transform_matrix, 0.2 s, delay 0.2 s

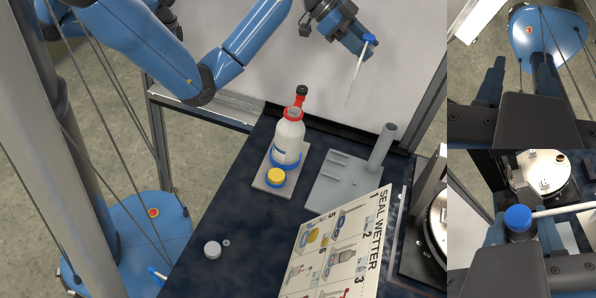R 652 -157 414, 66 -56 -50, -65 -76 0, 38. L 225 215 173, 0 0 -100, 0 -100 0, 42. Base. Camera 168 -838 915, 15 65 -74, 98 -20 2
right matrix: 0.381 -0.646 0.661 0.652 -0.324 -0.763 -0.559 -0.157 0.866 -0.001 -0.500 0.414; gripper: 0.038
left matrix: 1.000 0.000 0.000 0.225 0.000 -1.000 0.000 0.215 0.000 0.000 -1.000 0.173; gripper: 0.042
base: 0.000 0.000 0.000

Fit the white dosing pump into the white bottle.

right matrix: 0.393 -0.614 0.684 0.557 -0.303 -0.789 -0.534 -0.123 0.868 0.002 -0.496 0.423; gripper: 0.028
